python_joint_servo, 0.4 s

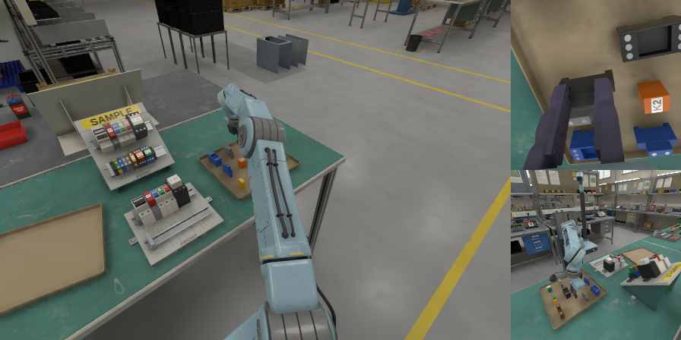R joints 33 64 20 41 -56 87 -132, 685 -363 85, 0 -21 -98, -100 0 0, 21. Torso joints 518. Base. Camera 5 131 653, 58 -48 -66, -63 -77 0
arm.servo_j([0.584, 1.123, 0.352, 0.721, -0.979, 1.510, -2.304])
arm.gripper.move(0.021)
torso.move(0.518)
base.move(0.000, 0.000, 0.000)

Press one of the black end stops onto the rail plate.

arm.servo_j([0.604, 0.889, 0.426, 1.173, -0.967, 1.331, -2.023])
arm.gripper.move(0.013)
